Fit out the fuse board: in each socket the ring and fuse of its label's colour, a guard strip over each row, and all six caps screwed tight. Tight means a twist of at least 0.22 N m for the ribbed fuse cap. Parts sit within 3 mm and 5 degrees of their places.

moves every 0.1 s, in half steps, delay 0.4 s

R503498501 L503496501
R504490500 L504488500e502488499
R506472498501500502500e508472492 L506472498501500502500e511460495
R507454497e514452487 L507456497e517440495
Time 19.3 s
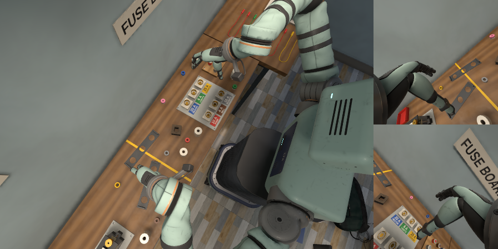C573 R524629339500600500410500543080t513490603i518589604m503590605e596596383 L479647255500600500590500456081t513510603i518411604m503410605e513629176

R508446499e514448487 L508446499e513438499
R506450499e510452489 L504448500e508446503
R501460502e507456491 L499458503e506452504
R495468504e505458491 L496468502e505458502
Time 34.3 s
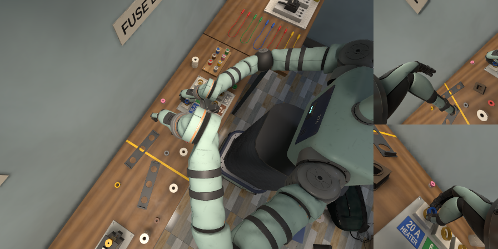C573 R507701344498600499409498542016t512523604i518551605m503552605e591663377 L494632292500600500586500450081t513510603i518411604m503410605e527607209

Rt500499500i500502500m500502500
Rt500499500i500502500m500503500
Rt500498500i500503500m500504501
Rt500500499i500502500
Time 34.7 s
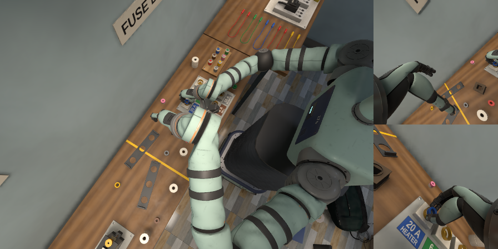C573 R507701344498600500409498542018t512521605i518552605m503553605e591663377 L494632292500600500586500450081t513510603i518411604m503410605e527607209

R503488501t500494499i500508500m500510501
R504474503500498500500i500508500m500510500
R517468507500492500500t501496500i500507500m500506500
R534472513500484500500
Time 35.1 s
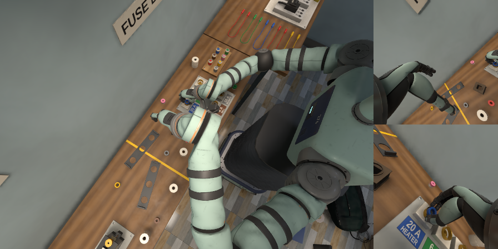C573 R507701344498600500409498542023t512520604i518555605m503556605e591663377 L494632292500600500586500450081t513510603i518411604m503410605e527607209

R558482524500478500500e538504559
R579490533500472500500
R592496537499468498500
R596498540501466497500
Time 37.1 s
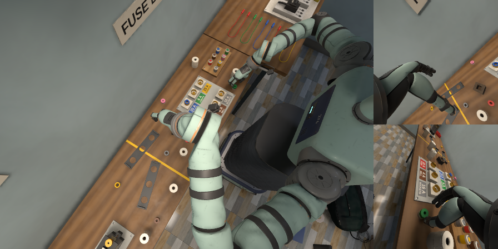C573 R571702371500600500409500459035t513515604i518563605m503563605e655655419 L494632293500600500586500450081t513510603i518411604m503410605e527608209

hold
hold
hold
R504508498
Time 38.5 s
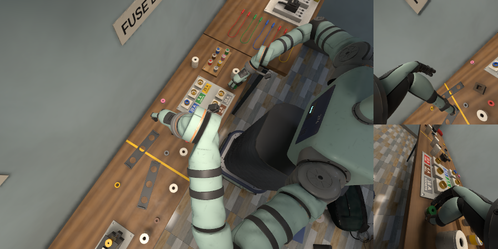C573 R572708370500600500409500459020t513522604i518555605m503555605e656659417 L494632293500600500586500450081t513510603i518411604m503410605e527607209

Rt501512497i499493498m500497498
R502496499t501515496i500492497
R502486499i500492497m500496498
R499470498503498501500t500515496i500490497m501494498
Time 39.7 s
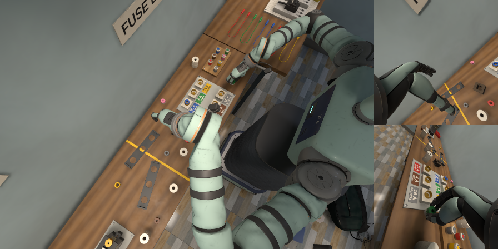C573 R560691368499600504409500458015t512524604i519552605m504552606e641652419 L494632293500600500586500450081t513510603i518411604m503410605e527607209

R402498477506500506500
R405500478505500504500
R417500481506500503500
R433502484505500504500
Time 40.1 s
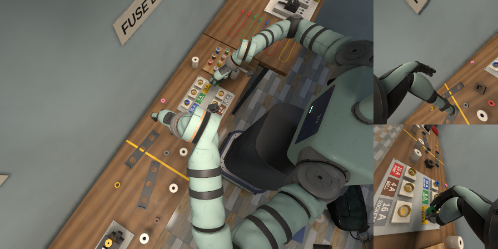C573 R538690363497600509409501458015t513524604i519551605m503552605e620654412 L494632292500600500586500450081t513510603i518411604m503410605e527607209

R459512490503502505500
R482522496
R496522500502500504500
R501518502
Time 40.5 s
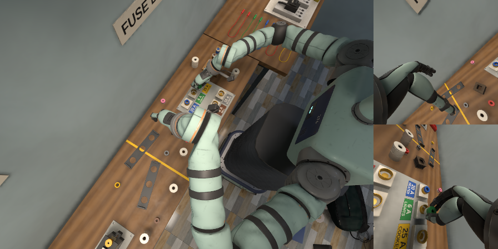C573 R518691358495599513409501458015t513524604i519551605m503552605e604653402 L494632292500600500586500450081t513510603i518411604m503410605e527607209

R503516501
R502512499
hold
hold
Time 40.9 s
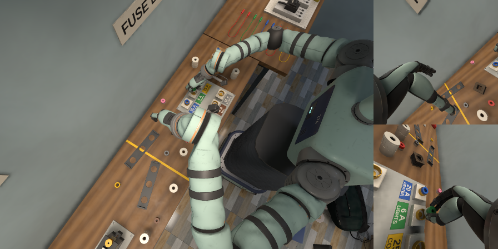C573 R516696358494599514409500458015t513524604i519551605m503552605e603656400 L494632292500600500586500450081t513510603i518411604m503410605e527607209

hold
hold
Rt503517495
R503498501
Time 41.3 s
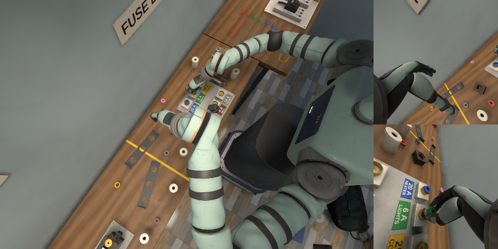C573 R516697358493599514409500458015t513524604i519551605m503552605e603657399 L494632292500600500586500450081t513510603i518411604m503410605e527607209

hold
hold
hold
hold
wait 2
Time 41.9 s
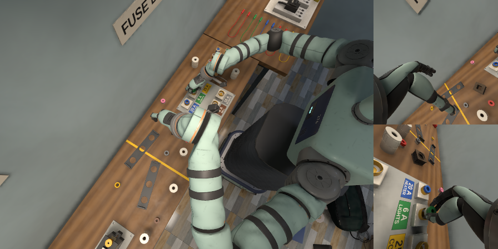C573 R516697358493599514409500458015t514524604i519552605m503552605e603657399 L494632292500600500586500450081t513510603i518411604m503410605e527607209

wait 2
R505498502
R506500503
R505502502
R504502500
R504502498
R505502497t500517495m500494498
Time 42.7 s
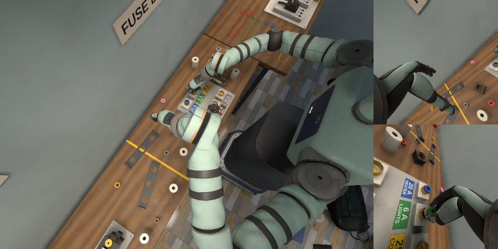C573 R516697358493599514409500458015t514524604i519552605m503551605e604657399 L494632292500600500586500450081t513510603i518411604m503410605e527607209

R504502500495500496500
R502502504490500494500
R501504506486500494500
R501506506484500495500
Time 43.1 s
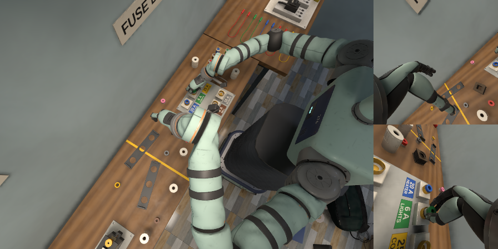C573 R517699358493599514409500458015t514524604i519552605m503551605e604658399 L494632292500600500586500450081t513510603i518411604m503410605e527607209

R501504506486500494500
R502500504
hold
hold
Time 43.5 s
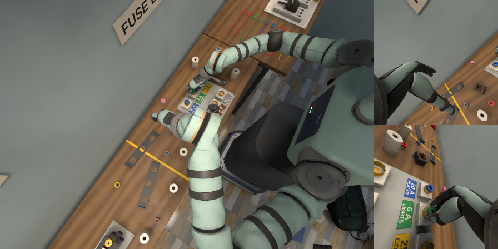C573 R517700358498600504409500458015t513524604i519552605m503552606e604658399 L494632292500600500586500450081t513510603i518411604m503410605e527607209

R503500501t501511497i499493498m501496498
Rt500503500i500498500m500499500
R503500501t500499500i500501500m500501500
Rt500499500i500501500m500502501
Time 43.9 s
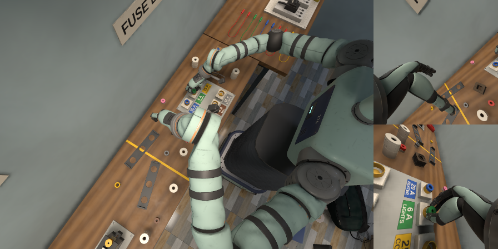C573 R517701359500600501409500458015t513524604i519552605m503552606e604658399 L494632292500600500586500450081t513510603i518411604m503410605e527607209

Rt500499499i500502499m500503500
Rt500498500i500503500m500504501
Rt500499500i500502500 Lt500499500i500501500m500502500
R503488501t500495500i500506501m500511501 L495504496500498500500t500493501i500507501m500507500
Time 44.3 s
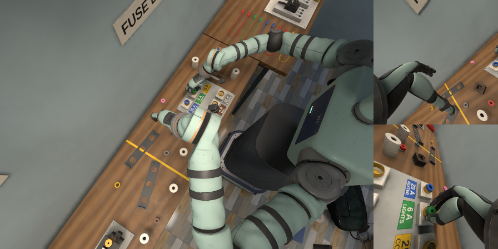C573 R517701359500600501409500458018t513522605i519553605m503552605e604658399 L494632292500600500586500450081t513510603i518411604m503410605e527607209

R504472503500502500500t500497500i499506500m500512501 L485514490500496500500t500489501i500512501m500512500
R513462520500506500500m500507500 L469530476500494500500t500485501i500514501m500512500
R524462541500510500500m500501500 L454548461500490500500t500487500i500512500m500512500
R537464566498514501500 L444560455501486502500t500488500i500511500m500512500
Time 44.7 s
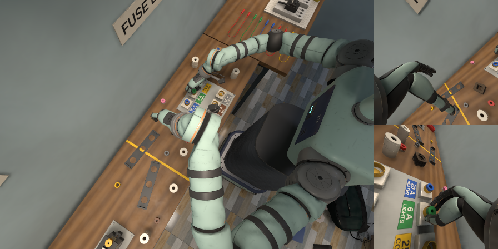C573 R517699359500600501409500458027t513519605i519558606m503559606e604658399 L493633292500600500587500450079t513506604i518416605m503415605e527608209

R548466586498518501500m500498500 L438564451501484502500t500489500i500511500m500512500
R551470595499518498500 L438566451498486501500t500494500i500505500m500505500
R552470597499518498500 L435566451498486501500t500496500i500504500m500505500
R551470595500518500500e563482537 L434566449501484502500i500503500m500501500
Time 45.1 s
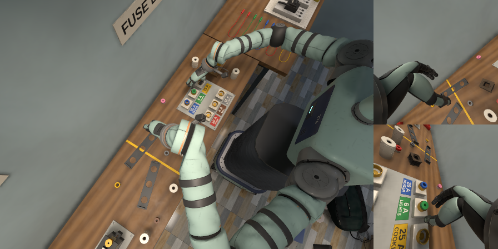C573 R521692367499600500406500465032t513517605i518561605m503563606e610654406 L483643284500600500590500457051t513492605i518429606m504428605e529611204

R550470594502518499500e562480531 L434566449501484502500t500491499i500508499m500504499
R551470595500518500500 L434568449499486503500t500499500i500501500m500501500
R551470595500518500500 L434566449498486501500m500501500
R551470593499518498500 L435566451500484500500
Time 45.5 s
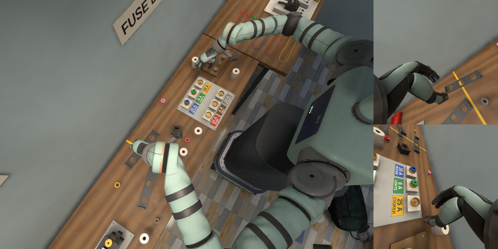C573 R532686389499600500402499479031t513517605i518561605m503561606e625650416 L469659273501600500594500467037t513486605i518436606m504435605e530617202

R548470590499518498500 L435566451501484502500i500498500
R541476578502514499500 L435568451499486503500
R534478564502512499500 L434568449499486503500
R525484543500510500500 L438564451499486503500
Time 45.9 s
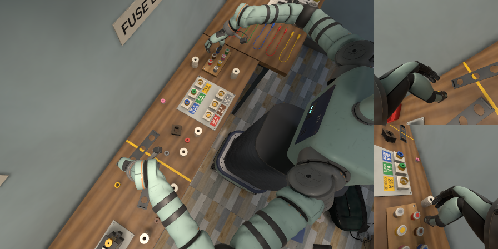C573 R543680410500600500400500492031t513517605i518561605m503561606e639643422 L454674262501600500598499478034t513484605i518438606m504437605e529624204

R516490526 L444558458499486503500
R509494513500502500500 L459552470501488502500
R505496504 L475544484501492502500
L490532494499494503500
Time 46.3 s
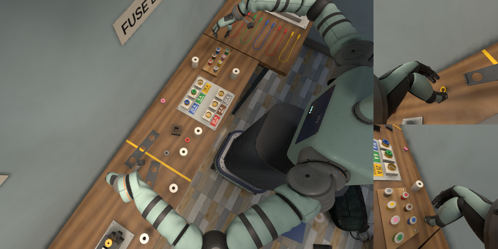C573 R551676424500600500400500502031t513517605i518561605m503561606e647639424 L438691250501600500599499489035t513485605i518437605m504437605e525634210

L499520498
L503512501
L503510501
L503506501500500500500
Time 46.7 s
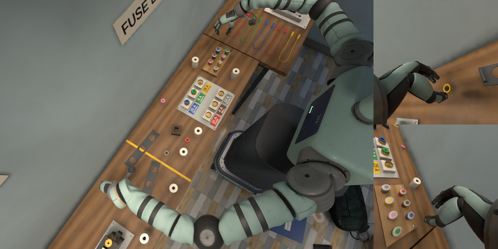C573 R551675426500600500400500503031t513517605i518561605m503561606e648638424 L432700246500600500600500495035t513485605i518437605m504437605e523641217

hold
hold
L503496501
hold
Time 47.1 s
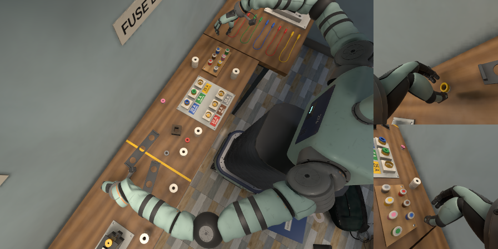C573 R551675426500600500400500503031t513517605i518561605m503561606e648638424 L432703246500600500600500495035t513485605i518437605m504437605e523642218

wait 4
L504492500
hold
hold
L504498500
L502508499
L497518499t500497500i500503500m500503500
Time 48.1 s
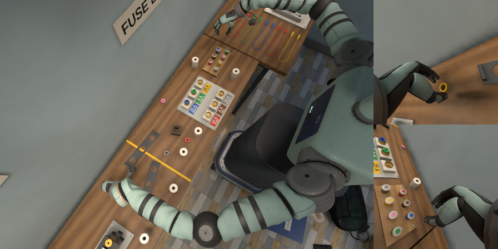C573 R551675426500600500400500503031t513517605i518561605m503561606e648638424 L432703246500600500600500495035t513485605i518437605m504437605e523642217

L498520501t500495500i500505500m500505500
L503516501t500495500i500505500
L504508498t500495500i500506500m500505500
Lt500496500i500506500m500505500
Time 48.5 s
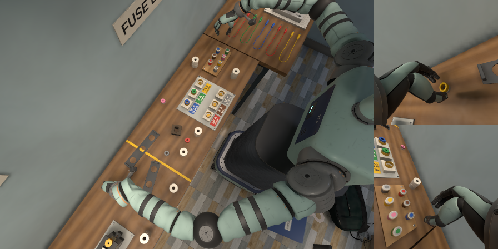C573 R551675426500600500400500503031t513517605i518561605m503561606e648638424 L432705246500600500600500495035t513484605i518437605m504437605e523643219

Lt500496500i500506500m500505500
Lt500495500i500506500m500505500
L503496501t500501500i500501500m500505500
Lt500501500m500505500
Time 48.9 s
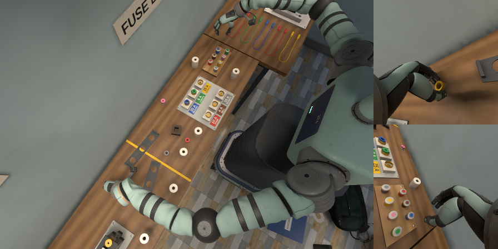C573 R551675426500600500400500503031t513517605i518561605m503561606e648638424 L432708246500600500600500495024t513479605i518443606m504443605e523645220

Lt500492498i500506498m500501499
Lt501484496i499510497m500501498
L503494501t501486497i500508498m500500499
L503482501t501487497i499508498m500503499
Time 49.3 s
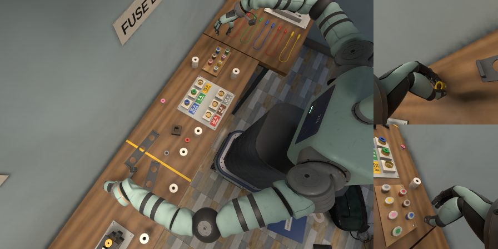C573 R551675426500600500400500503031t513517605i518561605m503561606e648638424 L432708246500600500600500495019t513479605i518446606m504448606e523645220

L505466502500502500500t502488497i499509497
L512440510498506501500i499510497
L522422525498508501500t502488496m500504498
L539428547498510501500t502486496e501460477
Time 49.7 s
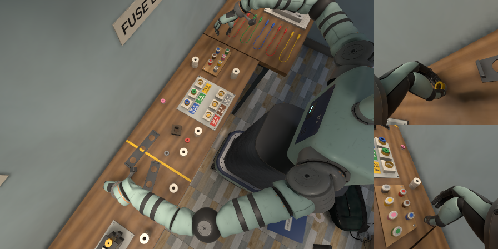C573 R551675426500600500400500503031t513517605i518561605m503561606e648638424 L432707247500600500600500495017t512476605i518447606m503447605e523644220

L553448569497512499500t502485495i500511496m500505498e501466486
L562470583497510499500t502483495i499512496
L566488590498510501500
L566496590498512501500
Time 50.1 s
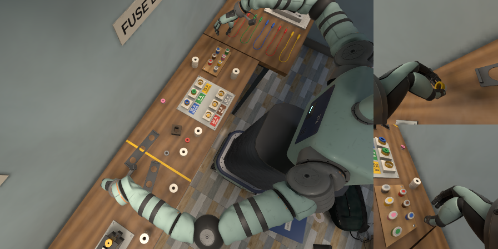C573 R551675426500600500400500503031t513517605i518561605m503561606e648638424 L436693252499600499599501490016t512476604i518447606m503447605e524637213

L566498590497512499500
L567498589497510499500
L567498589497510499500
L565496588498512501500
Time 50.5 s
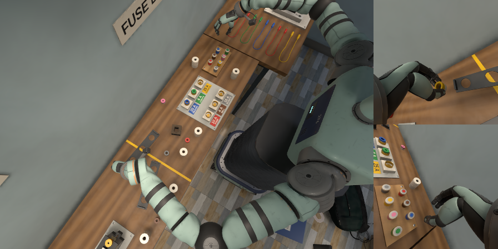C573 R551676426500600500400500503031t513517605i518561605m503561606e648638424 L448690269498600497598502483016t512476604i517448606m503447605e524635213

L565496588498512501500
L567496587498510501500
L567496587497510499500e484512559
L567496587497510499500e485510565
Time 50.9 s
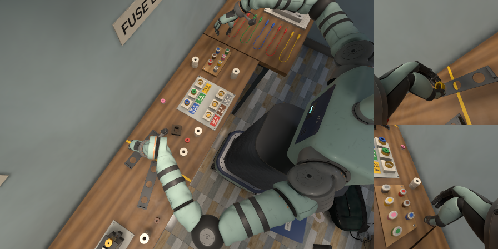C573 R551675426500600500400500503031t513517605i518561605m503561606e648638424 L464690291497600494596502473016t512476604i517448606m503447605e521637220

L565498588498510501500e489514569
L565498588498512501500
L566498585499512498500
L566496585500512500500
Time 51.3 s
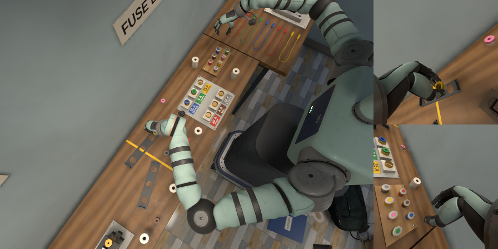C573 R551676426500600500400500503031t513517605i518561605m503561606e648638424 L477690308496600493594501467016t512476604i517448606m503447605e518640232

L567496587498510501500
L566496585498510501500
L564496586498510501500
L566496585498512501500
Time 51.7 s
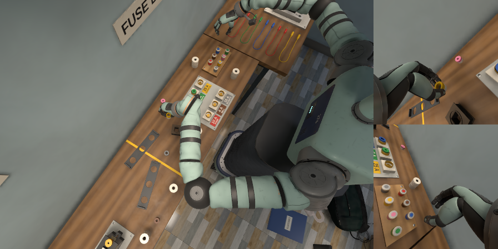C573 R551676426500600500400500503031t513517605i518561605m503561606e648638424 L493690330495600492591501458016t512476604i517448606m503447605e517644248

L566498585498512501500e527498590
L566496585498510501500e532494590
L564496582498510501500
L557496574498510501500
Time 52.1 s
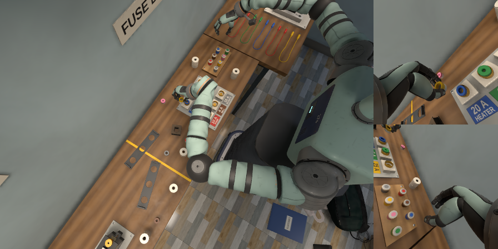C573 R551676426500600500400500503031t513517605i518561605m503561606e648638424 L505690347494599490588501452016t512476604i517448606m503447605e521645268

L549498562500508500500
L532510539501506502500
L517520520501506502500
L508522507
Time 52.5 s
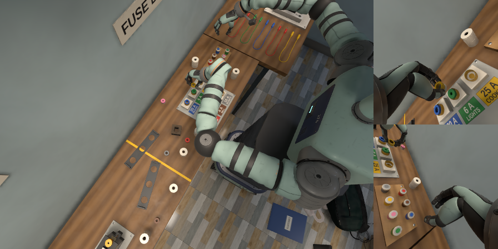C573 R551676426500600500400500503031t513517605i518561605m503561606e648638424 L519690366492599488584500445016t512476604i517448606m503447605e529644286

L504518500
L500514496
L500512496
hold
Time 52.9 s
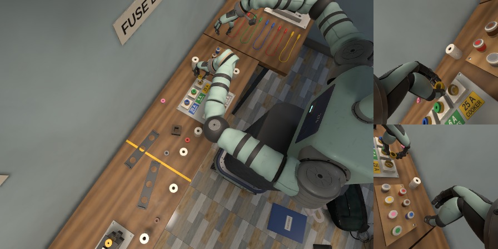C573 R551676426500600500400500503031t513517605i518561605m503561606e648638424 L525694375491599488581500441016t512476604i517448606m503447605e533646292

L501498497
hold
hold
hold
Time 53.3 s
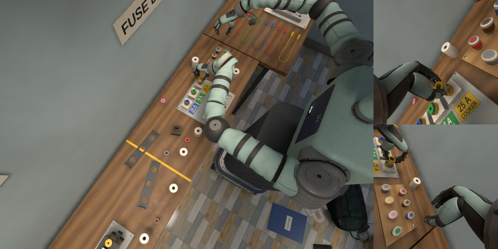C573 R551676426500600500400500503031t513517605i518561605m503561606e648638424 L525697375491599488581500441016t512476604i517448606m503447605e534648292

hold
hold
L499498494
hold
Lt503484495i500513495
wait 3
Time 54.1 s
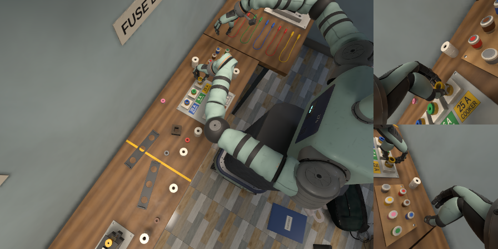C573 R551676426500600500400500503031t513517605i518561605m503561606e648638424 L525697375491599488581500441016t512476604i517448606m503447605e534648292

hold
hold
hold
hold
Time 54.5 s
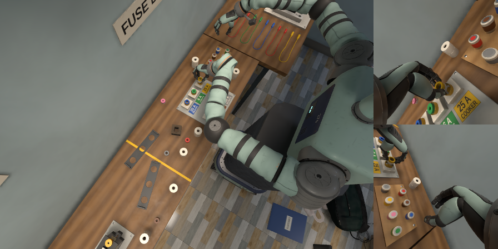C573 R551676426500600500400500503031t513517605i518561605m503561606e648638424 L525697375491599488581500441015t512476604i519448605m503448605e534648292

L503496496502500499500
L506498494504500500500
L506502494506500499500
L502504495504500500500
L503504496
L504502500
L503500501504500498500
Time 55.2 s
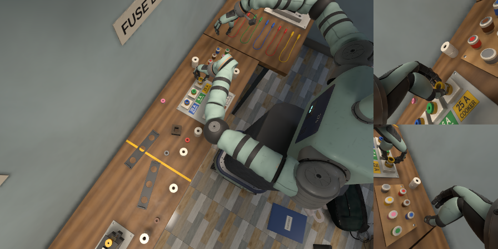C573 R551676426500600500400500503031t513517605i518561605m503561606e648638424 L526697374492599491581501441015t512476604i519448605m503448605e533649291

L500500496508500494500
L498504492511500492500
L498506492515500490500
L498506492515500490500
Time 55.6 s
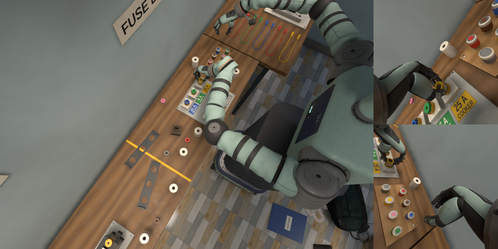C573 R551676426500600500400500503031t513517605i518561605m503561606e648638424 L526699375492599493581502441015t512476604i519448605m503448605e533649290

L499502494510500493500
hold
hold
hold
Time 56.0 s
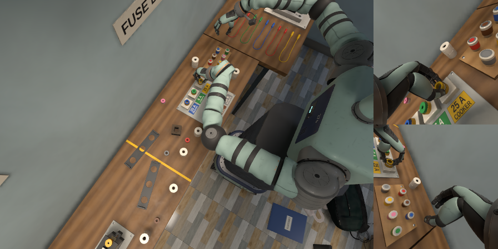C573 R551676426500600500400500503031t513517605i518561605m503561606e648638424 L525701374500600503581502441015t512476604i519448605m503448605e531652285

hold
L501498497t502491498i499506498m501502499
L501500497t500499500i500501500m500501500
Lt500501500i500499500m500499500
Lt500501500i500498500m500498501
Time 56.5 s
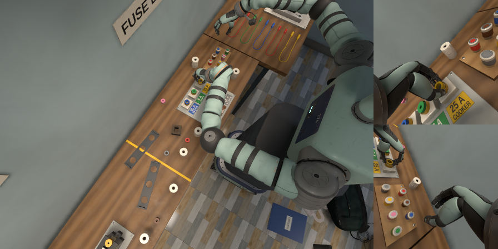C573 R551676426500600500400500503031t513517605i518561605m503561606e648638424 L526701374500600504581502441015t512476604i519448605m503448605e531652284

Lt500502499m500497500
Lt500502500i500497500m500496501
L501498497t500501500m500496501
L500486496t500505500i500493500m500490501e496488502
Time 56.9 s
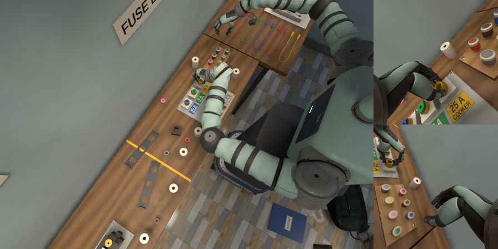C573 R551676426500600500400500503031t513517605i518561605m503561606e648638424 L526701374500600504581502441019t512479605i519446606m503448604e531653284

L499474494i499493500m500486501
L493470479m500492500
L486472460m500498500
L472482435498502501500
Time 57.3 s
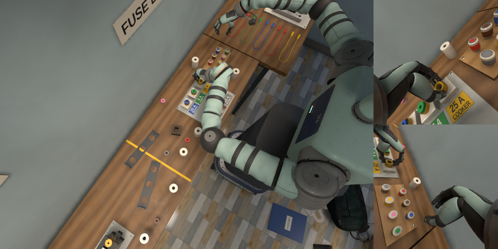C573 R551676426500600500400500503031t513517605i518561605m503561606e648638424 L526700374500600504581502441025t512481605i519443606m503443605e530652284

L463492413
L459496402
L457498398499502498500e471490402
L457500398497502499500
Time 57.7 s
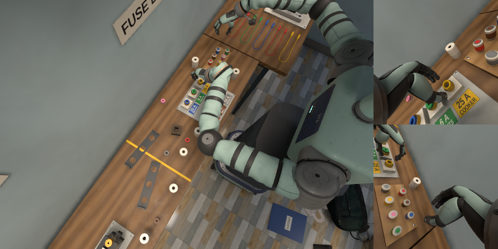C573 R551676426500600499400500503031t513517605i518561605m503561606e648638424 L522695366500600503581502441035t512484604i518437606m503436605e525650276

L457498398
L458498400498502501500
L456498401
L457498398497502499500
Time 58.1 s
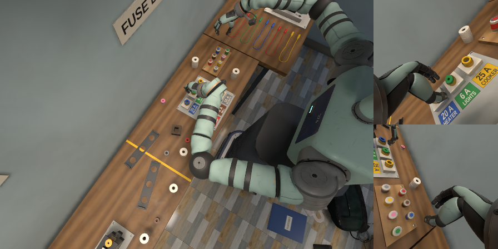C573 R551676426500600500400500503031t513517605i518561605m503561606e648638424 L514695347500600503580502440035t512484604i518437606m503436605e519648254

L457498398
L458498400
L456498401500502500500e522460418
L456498401498502501500
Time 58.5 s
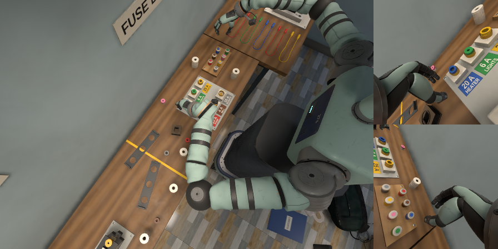C573 R551676426500600500400500503031t513517605i518561605m503561606e648638424 L504695325500600502579502439035t512484604i518437606m503436605e519644232

L459498402497502499500
L463500409
L467500420
L476512442498502501500
